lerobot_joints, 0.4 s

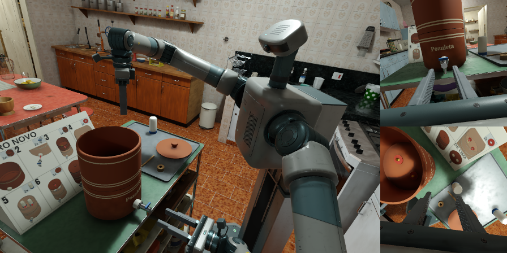R joints 107 26 -86 91 -74 100 -122, 613 -106 1193, 1 1 -100, 16 -99 -1, 60. L joints 28 64 -97 129 -85 -56 120, 437 185 901, 85 -52 1, -52 -85 0, 44. Torso joints 745. Base. Camera 473 695 1543, -15 -87 -46, -99 12 10
{"right_j1.pos": 107.1, "right_j2.pos": 26.4, "right_j3.pos": -85.9, "right_j4.pos": 91.4, "right_j5.pos": -74.4, "right_j6.pos": 100.4, "right_j7.pos": -121.9, "right_grip.pos": 47, "left_j1.pos": 27.7, "left_j2.pos": 63.9, "left_j3.pos": -97.3, "left_j4.pos": 129.3, "left_j5.pos": -85.1, "left_j6.pos": -56.0, "left_j7.pos": 119.7, "left_grip.pos": 35, "t1.pos": 745.3, "forward.pos": 0.0, "left.pos": 0.0, "turn_left.pos": 0.0}

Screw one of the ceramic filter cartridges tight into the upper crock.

{"right_j1.pos": 99.1, "right_j2.pos": 37.6, "right_j3.pos": -87.3, "right_j4.pos": 102.2, "right_j5.pos": -81.2, "right_j6.pos": 96.5, "right_j7.pos": -146.3, "right_grip.pos": 50, "left_j1.pos": 27.7, "left_j2.pos": 63.9, "left_j3.pos": -97.3, "left_j4.pos": 129.2, "left_j5.pos": -85.1, "left_j6.pos": -56.1, "left_j7.pos": 119.8, "left_grip.pos": 35, "t1.pos": 745.4, "forward.pos": -0.1, "left.pos": 0.0, "turn_left.pos": 0.0}
